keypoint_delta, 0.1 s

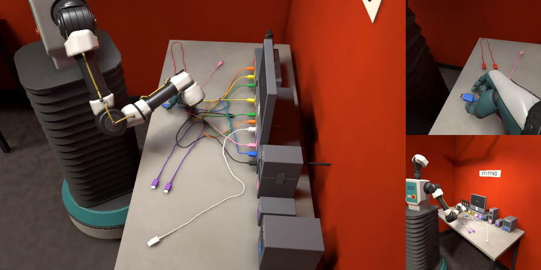R -143 1068 1173, -56 83 7, 13 0 99, 19, tips 14 23 124, 15 70 125, 6 44 74, -10 40 66, -21 39 60. Base. Camera 1089, 0 73 68, 100 0 0

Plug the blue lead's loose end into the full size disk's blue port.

R499505500500500501500500501t500500500i500500500m500500500r500500500l500500500 B500500500
